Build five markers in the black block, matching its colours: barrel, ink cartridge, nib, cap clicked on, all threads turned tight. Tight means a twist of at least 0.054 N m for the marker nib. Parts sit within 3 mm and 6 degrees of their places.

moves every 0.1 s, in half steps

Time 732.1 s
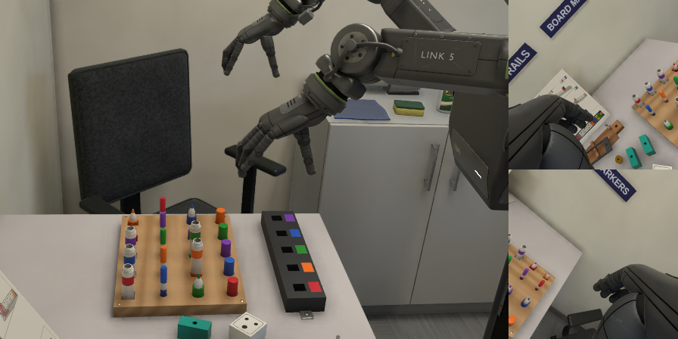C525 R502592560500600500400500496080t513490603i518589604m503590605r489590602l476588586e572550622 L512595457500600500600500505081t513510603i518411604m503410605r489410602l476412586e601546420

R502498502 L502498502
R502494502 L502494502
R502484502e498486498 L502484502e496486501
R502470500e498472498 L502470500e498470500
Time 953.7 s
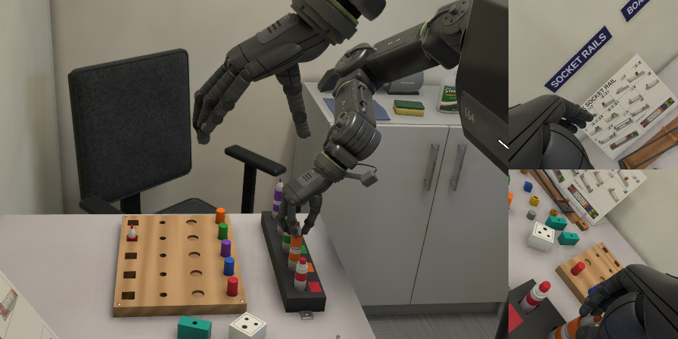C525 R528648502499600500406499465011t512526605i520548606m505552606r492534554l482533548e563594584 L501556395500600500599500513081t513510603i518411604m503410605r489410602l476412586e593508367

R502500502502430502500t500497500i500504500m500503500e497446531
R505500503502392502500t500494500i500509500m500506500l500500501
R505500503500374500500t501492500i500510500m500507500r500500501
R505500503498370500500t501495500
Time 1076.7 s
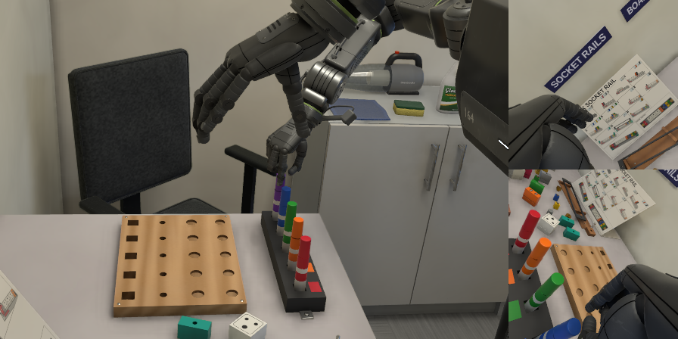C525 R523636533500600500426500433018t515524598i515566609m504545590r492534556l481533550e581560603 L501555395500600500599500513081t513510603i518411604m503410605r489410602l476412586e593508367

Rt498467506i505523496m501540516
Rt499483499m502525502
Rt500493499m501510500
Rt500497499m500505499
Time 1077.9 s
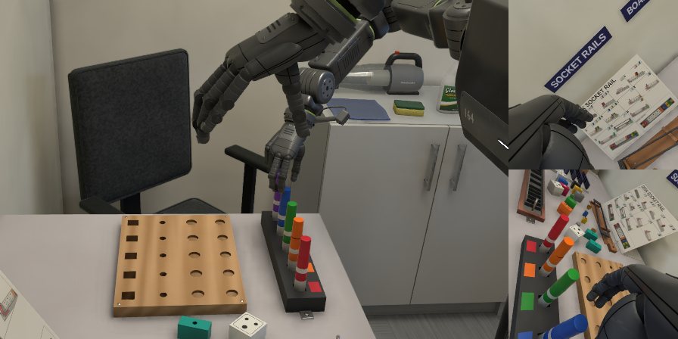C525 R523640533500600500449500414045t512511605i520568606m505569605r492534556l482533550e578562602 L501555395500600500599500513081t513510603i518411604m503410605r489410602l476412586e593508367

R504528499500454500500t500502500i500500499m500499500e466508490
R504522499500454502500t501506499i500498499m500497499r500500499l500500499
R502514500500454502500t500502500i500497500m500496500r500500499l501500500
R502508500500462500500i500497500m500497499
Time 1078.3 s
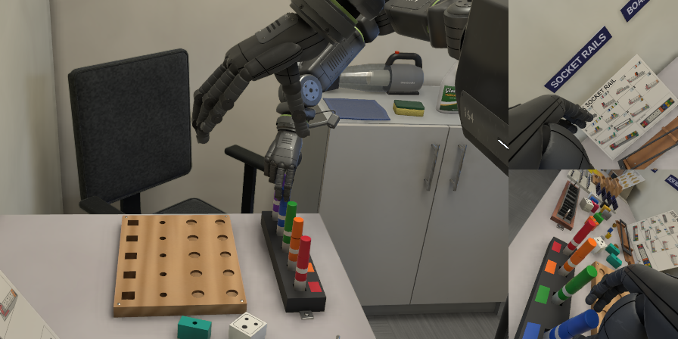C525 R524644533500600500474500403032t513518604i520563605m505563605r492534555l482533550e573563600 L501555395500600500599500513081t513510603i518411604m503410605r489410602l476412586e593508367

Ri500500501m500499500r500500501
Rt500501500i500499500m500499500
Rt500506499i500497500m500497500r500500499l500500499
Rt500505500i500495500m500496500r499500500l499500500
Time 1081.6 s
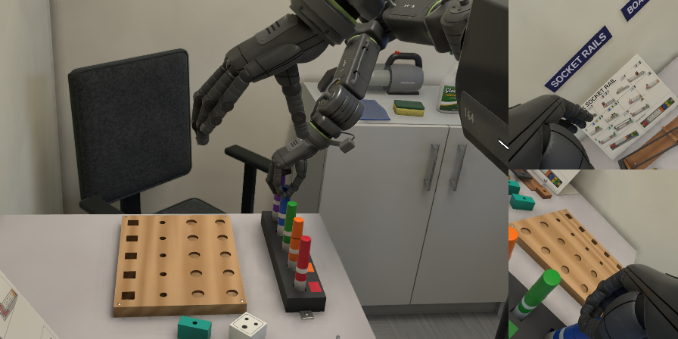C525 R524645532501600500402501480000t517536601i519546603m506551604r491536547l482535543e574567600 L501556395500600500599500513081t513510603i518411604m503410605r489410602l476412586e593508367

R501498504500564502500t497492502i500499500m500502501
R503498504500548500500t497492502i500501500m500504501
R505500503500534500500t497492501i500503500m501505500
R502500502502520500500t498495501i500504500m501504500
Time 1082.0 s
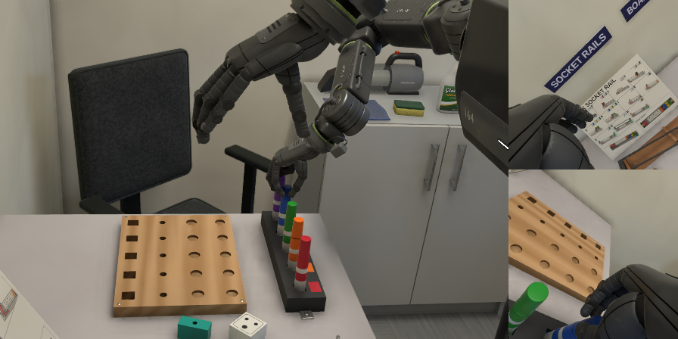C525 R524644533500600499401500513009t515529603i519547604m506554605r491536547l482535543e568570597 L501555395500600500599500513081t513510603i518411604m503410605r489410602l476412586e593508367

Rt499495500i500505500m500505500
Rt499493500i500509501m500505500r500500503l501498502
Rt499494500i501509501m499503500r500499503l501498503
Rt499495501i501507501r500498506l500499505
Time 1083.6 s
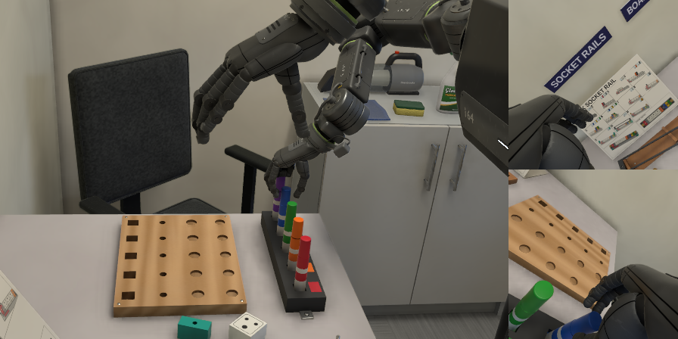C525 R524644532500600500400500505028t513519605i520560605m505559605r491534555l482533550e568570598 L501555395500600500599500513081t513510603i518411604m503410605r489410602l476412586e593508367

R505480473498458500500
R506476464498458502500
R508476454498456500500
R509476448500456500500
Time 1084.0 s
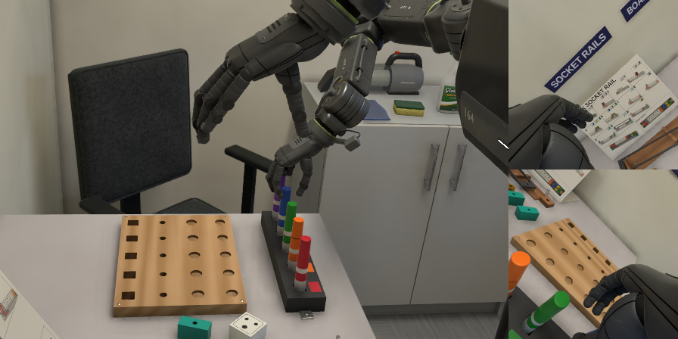C525 R525641527500600500402500480028t513519605i520560605m505559605r491534555l482533550e570568598 L501555395500600500599500513081t513510603i518411604m503410605r489410602l476412586e593508367

R507490448500456500500
R507506456500456500500
R505522471500456500500
R505526483500456500500
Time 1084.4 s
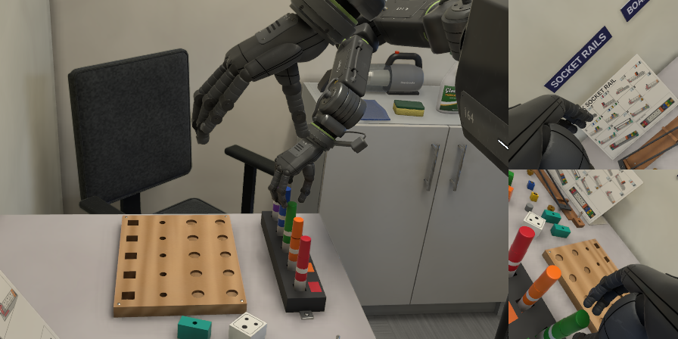C525 R525641519500600501411500455028t513519605i520560605m505559605r491534555l482533550e567569597 L501556395500600500599500513081t513510603i518411604m503410605r489410602l476412586e593508367

R503524491498458500500
R504516497498458500500e496488499
R502510500500470500500
R502502500500482500500
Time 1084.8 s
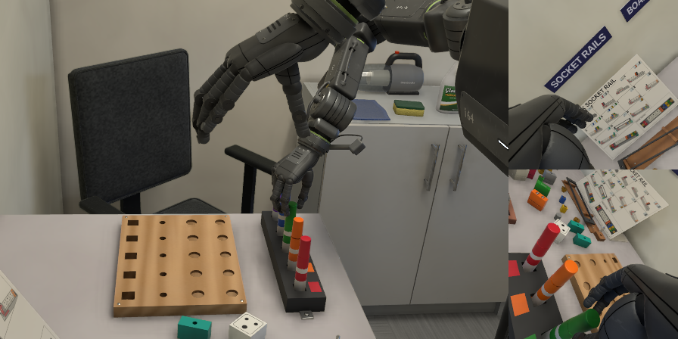C525 R526645518500600500425500434028t513519605i520560605m505559605r491534555l482533550e566568597 L501555395500600500599500513081t513510603i518411604m503410605r489410602l476412586e593508367

R502500500
Rt500502500i500498500m500499500
Rt500505500i500495500m500496500
Ri500495500
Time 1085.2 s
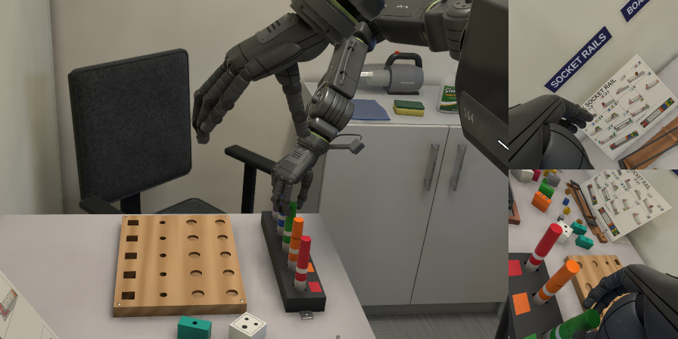C525 R526645518500600500426500433022t513522605i520557606m505557605r491534555l482533550e566568597 L501555395500600500599500513081t513510603i518411604m503410605r489410602l476412586e593508367

Rt499505500i500494500m500495500
Rt499504500i500494500m500495500
Rt500505500m500495500
Rt500502499i500499499m500500499
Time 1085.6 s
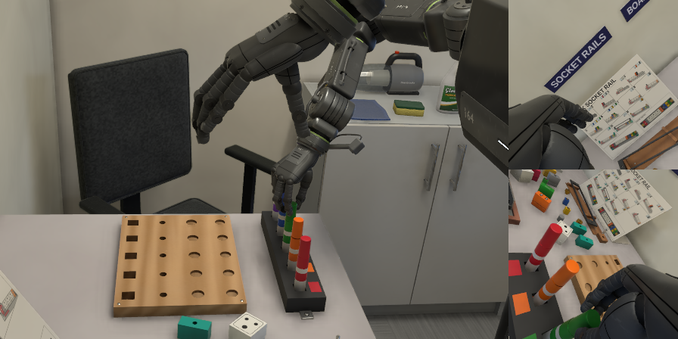C525 R526645518500600500426500433015t512525605i520552606m505552605r491534555l482533550e566568597 L501555395500600500599500513081t513510603i518411604m503410605r489410602l476412586e593508367

Rt501506498i499498499m500499499r500500499
Rt501511496i499495498m500497498r500500497l501500498
Rt501512496i499494498m500495498
Ri499493498
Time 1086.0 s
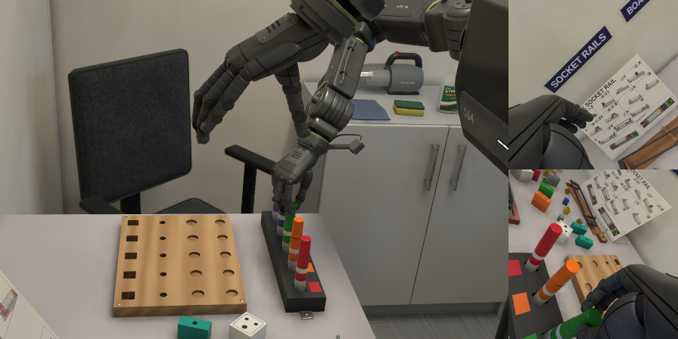C525 R526645518500600500426500433013t513527604i520552605m505553605r491534553l482533548e566568597 L501555395500600500599500513081t513510603i518411604m503410605r489410602l476412586e593508367

R502496500t501510497r500500498l501500498
R502492500r500500498
Rr500500498l500500498
R502494500t500506499i499496499m499497499r500500498l500500498
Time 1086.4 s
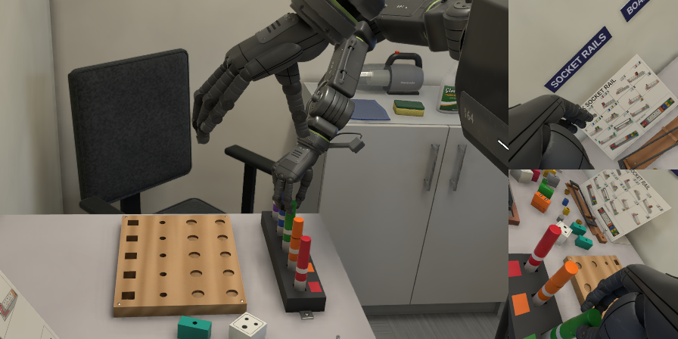C525 R526644518500600500426500433012t513527604i520551605m506553604r492534551l483533546e566567597 L501555395500600500599500513081t513510603i518411604m503410605r489410602l476412586e593508367

Rr500500498
Rr500501498l500501498
Rt501507498m500497499
hold
R502500500
R502504500r500501499l500501499
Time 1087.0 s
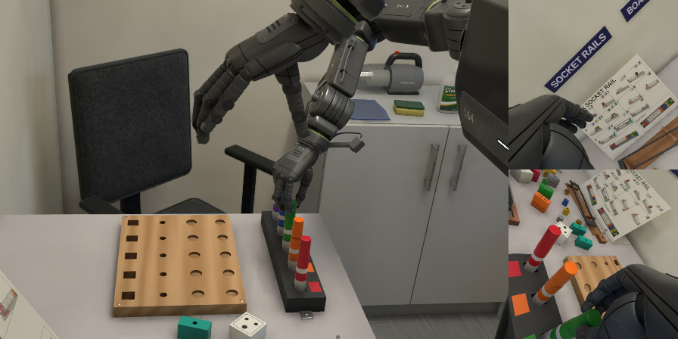C525 R526644518500600500426500433013t513527604i520552605m505553605r492534549l482534544e566567597 L501555395500600500599500513081t513510603i518411604m503410605r489410602l476412586e593508367

R502508500t500504499i500497499m500498499l500501500
Rt500501500i500499500m500499500r500499500l500500501
Rt500499500i500501500m500501500r500499501l500499501
Rt500499500i500502500m500502500l500499500
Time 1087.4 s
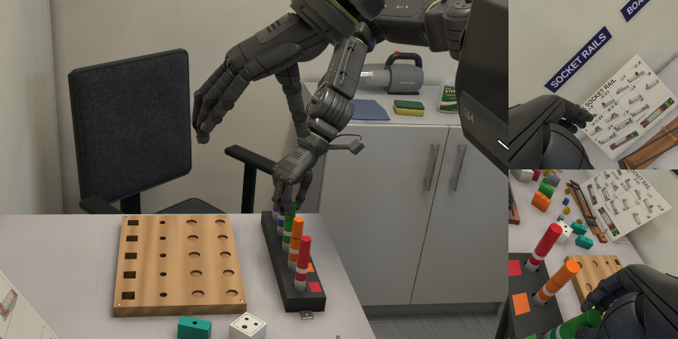C525 R526645518500600500426500433014t512526604i520552606m505553605r492534548l482534544e566568597 L501555395500600500599500513081t513510603i518411604m503410605r489410602l476412586e593508367

Rt500498500i500503500m500503500
Rt500497500i500503500m500503500
Rt500495500i500506500m500505500r500500502l501500501
Rt500495500m500503500r500500503l501499502
Rr500499503l501499504
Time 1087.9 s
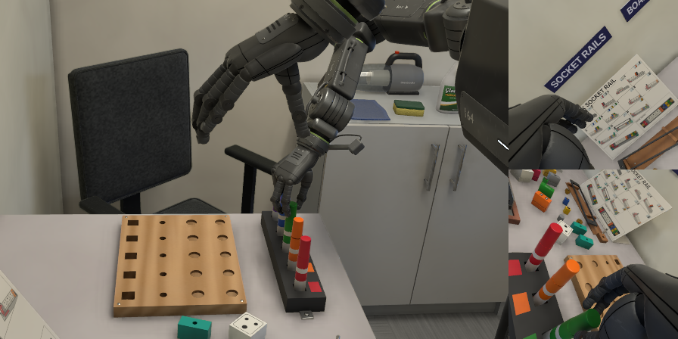C525 R526645518500600500426500433025t512521605i520558605m505559605r492534550l482533545e566568597 L501555395500600500599500513081t513510603i518411604m503410605r489410602l476412586e593508367

Rm500501501r500499503
Rr500500502
Rr500500502l500500502
hold
Rr500500502
Rl500500501
hold
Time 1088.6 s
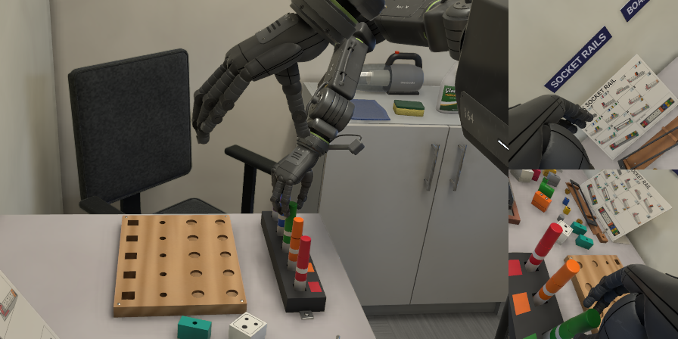C525 R526645518500600500426500433028t512519604i520560605m505560606r492533555l482532549e566568597 L501555395500600500599500513081t513510603i518411604m503410605r489410602l476412586e593508367

hold
R502490500
R504478499
R504454489
R504434477
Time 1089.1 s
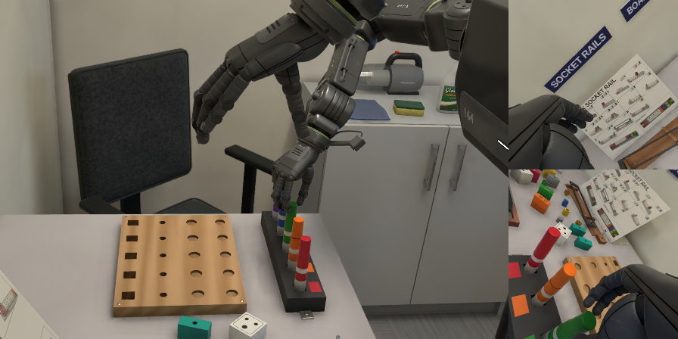C525 R526642517500600500426500433028t512519604i520560605m505560606r492533555l482532550e567567597 L501555395500600500599500513081t513510603i518411604m503410605r489410602l476412586e593508367

R508442450
R511466425
R511510421
R509546437
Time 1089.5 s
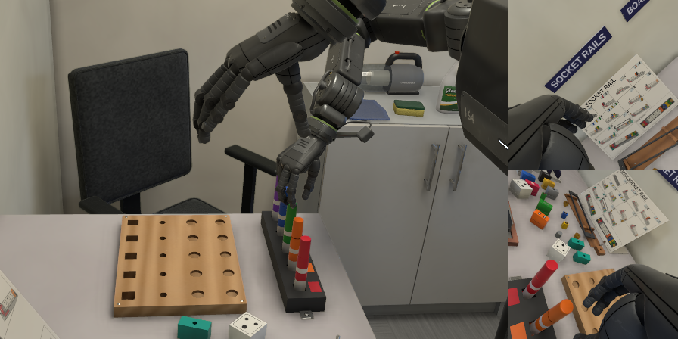C525 R527635507500600500426500433028t512519604i520560605m505560606r492533555l482532550e559568593 L501555395500600500599500513081t513510603i518411604m503410605r489410602l476412586e593508367

R506560464
R505552485
R505530495
R504514499
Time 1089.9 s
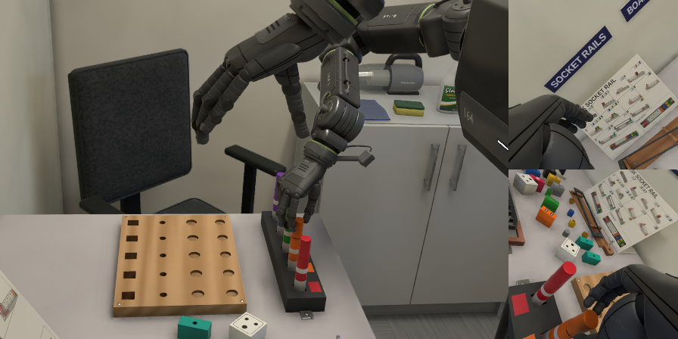C525 R528644502500600500426500433028t512519604i520560605m505560606r492533555l482532550e555575589 L501556395500600500599500513081t513510603i518411604m503410605r489410602l476412586e593508367

hold
Rt500502500i500498500m500498500
Rt500505500i500494500m500494500
hold
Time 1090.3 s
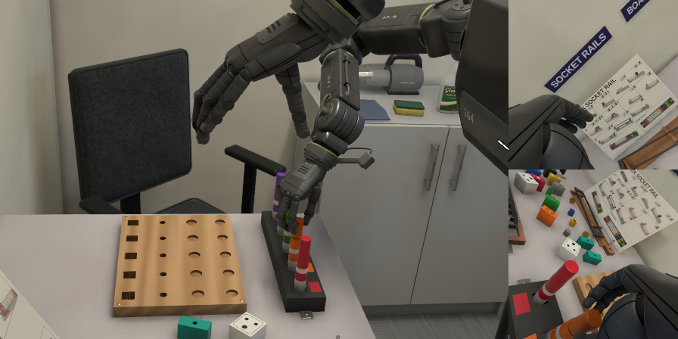C525 R528645502500600500426500433026t512520604i520559606m505559606r492533555l482532550e555575589 L501555395500600500599500513081t513510603i518411604m503410605r489410602l476412586e593508367

Rt500505500i500494500m500494500
Rt500504500i500495500m500495500
Rt500504500
Rt500501499m500498499
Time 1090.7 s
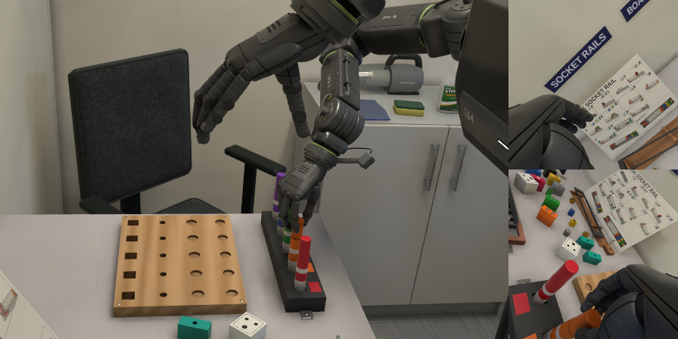C525 R528645502500600500426500433014t512525605i520551606m505552606r492533555l482532550e555575589 L501555395500600500599500513081t513510603i518411604m503410605r489410602l476412586e593508367

Rt501506498i499497499m500497498r500501499
Rt501510497i499495498m500495497r500500498l501500498
Rt501512497i499495498r500500497
Rt501512497i499495498m500495498
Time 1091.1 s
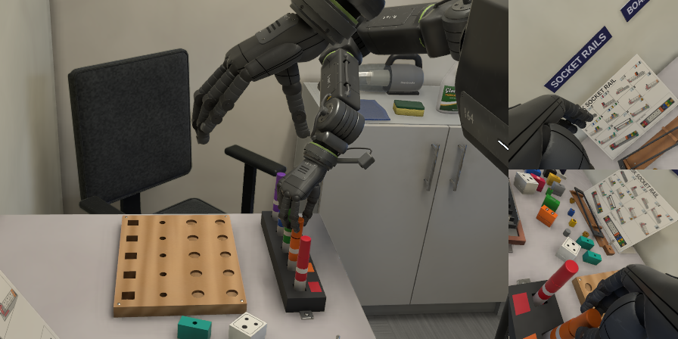C525 R528645502500600500426500433012t513526604i520550605m505551605r492534554l482532549e555575589 L501555395500600500599500513081t513510603i518411604m503410605r489410602l476412586e593508367

R502496500r500500498l501500498
R502492500i499494498r500500498
Rr500500498l500500498
hold
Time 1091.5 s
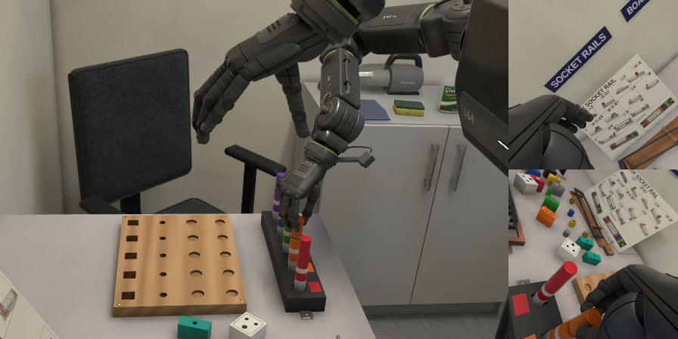C525 R528644502500600500426500433012t513526604i520551605m505551605r492533551l483532546e555575589 L501555395500600500599500513081t513510603i518411604m503410605r489410602l476412586e593508367

Rr500500498l500500498
hold
hold
R502504502498500500500r500501498l500501499
R503508504494500499500t500508498i499496499m500496499r500501499
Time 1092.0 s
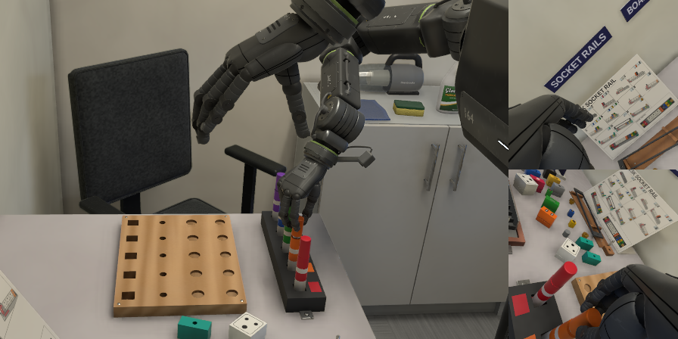C525 R528644502500600500426500433012t513526604i520551605m505551605r492534549l483533544e555575589 L501555395500600500599500513081t513510603i518411604m503410605r489410602l476412586e593508367

R503508504t500503500i500499500m500499500r499500500l501500500
Rt500499500i500501500m500501500r500499501l500499501
Rt500499500i500501500
Rt500498500i500502500m500502500
Rt500498500i500503500m500503500
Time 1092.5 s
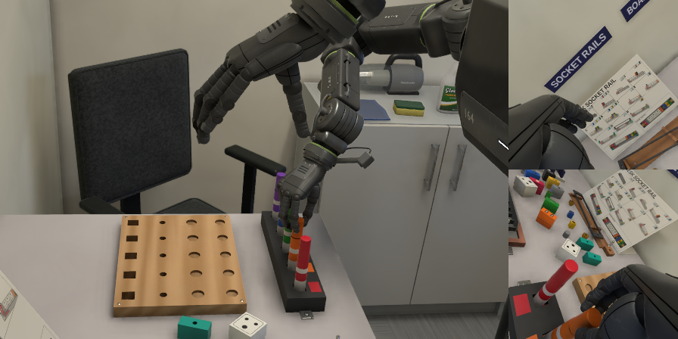C525 R528645503501600497426499433015t512524605i521552605m505553605r492533549l482532545e556575590 L501555395500600500599500513081t513510603i518411604m503410605r489410602l476412586e593508367

Rt500494500i500507500m500507500r500500501l500500501
Rt500495500r500500503
Rl500501503
Ri499502500
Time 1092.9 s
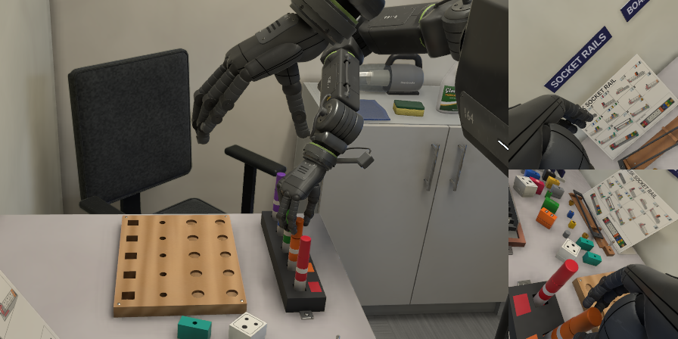C525 R528645503501600497426499433027t512520605i521559606m505559605r492533552l482532546e556575590 L501555395500600500599500513081t513510603i518411604m503410605r489410602l476412586e593508367

Rr500500502l500500502
Rl500500501
Rl500500501
Rr499501502l500500502
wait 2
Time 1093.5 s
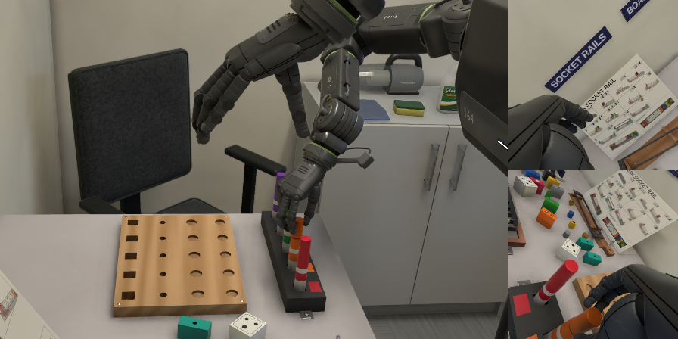C525 R528645503501600497426499433028t512519605i520560606m505560605r491534555l482533550e556575589 L501555395500600500599500513081t513510603i518411604m503410605r489410602l476412586e593508367

R502466500e497478505
R502438500
R500438498502500502500
R498464498506500501500
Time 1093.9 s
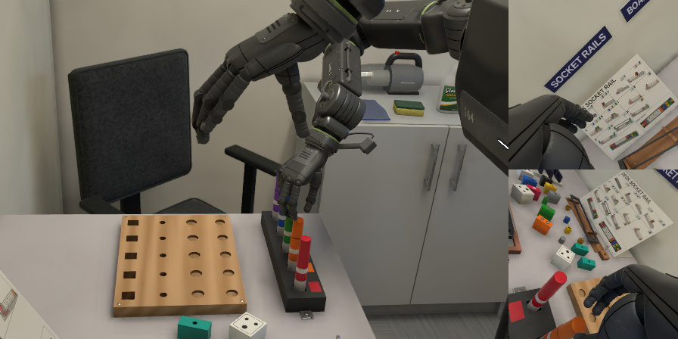C525 R528637502500600498426499433028t512519605i520560606m505560605r491534555l482533550e556571590 L501555395500600500599500513081t513510603i518411604m503410605r489410602l476412586e593508367

hold
hold
R500500500
hold
hold
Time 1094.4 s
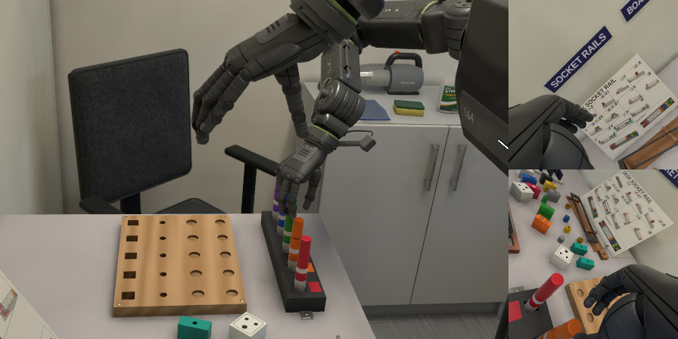C525 R527636502500600500426500433028t512519605i520560606m505560605r491534555l482533550e555571590 L501555395500600500599500513081t513510603i518411604m503410605r489410602l476412586e593508367

hold
Rt504501500i501504500m500501500
Rt524511498i502519500m500510502r500499506l501500501
Rt540529488i502538493m500536501r499505527l500500512
Rt540545474i502552479m499553492r496539545l494519534
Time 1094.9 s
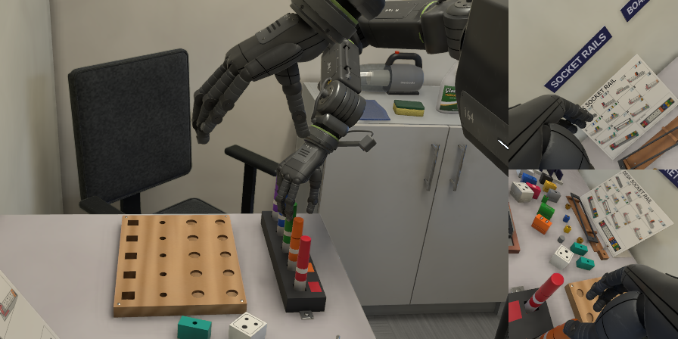C525 R527636502500600500426500433034t535528603i522578605m505572608r492532564l482532553e555571590 L501555395500600500599500513081t513510603i518411604m503410605r489410602l476412586e593508367

Rt519553464m498551484r492583524l484554531
Rt498544466i500520486m499535480r493579503l484569508
Rt488526481i500506494m499517486r499552481l487550492
Rt492509494i499499501m500505495l496517492
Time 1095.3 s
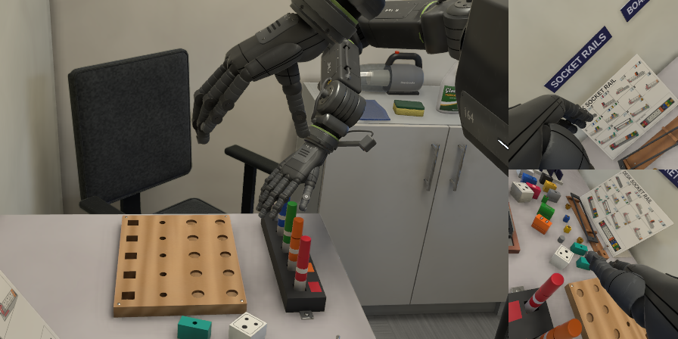C525 R527636502500600500426500433027t556580566i522616586m504624591r484611592l467590583e555571590 L501555395500600500599500513081t513510603i518411604m503410605r489410602l476412586e593508367

Rt496496505i495484513m499482511r502498501l499502498
Rt494483510i492456522m499440515r503464517l502482510
Rt485471510i493434517m501416487r505426504l510452506
Rt475463501i497443507m502432463r506425471l515438481
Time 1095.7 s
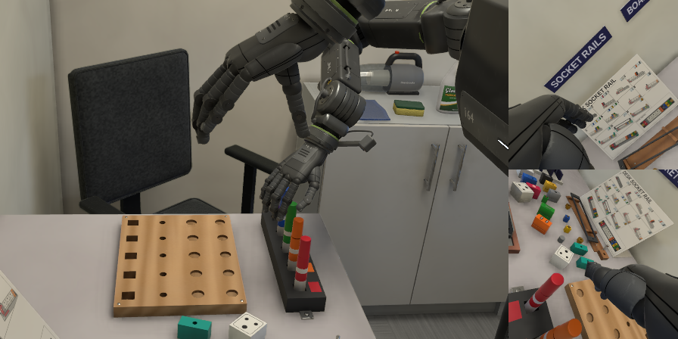C525 R527636502500600500426500433000t543571574i514578607m503569603r487582601l469578587e555571590 L501555395500600500599500513081t513510603i518411604m503410605r489410602l476412586e593508367

Rt476469495i500466499m503468461r505451457l512454465
Rt484479495i500487498l508482467
Rt493490497m500499493r500498489
Ri500498499r500500495l501500495
